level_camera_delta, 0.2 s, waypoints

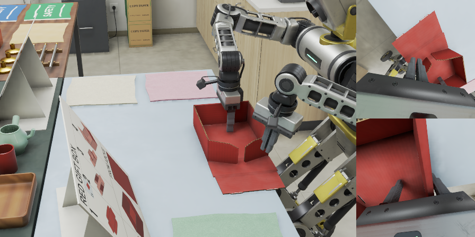R 152 720 1307, 0 100 1, -16 -1 99, 70. L 227 639 1029, -15 98 16, -78 -22 59, 4. Base. Camera 739, 0 48 88, 100 1 0

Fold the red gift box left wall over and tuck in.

R500500500 L515513479506526507496 B500500500
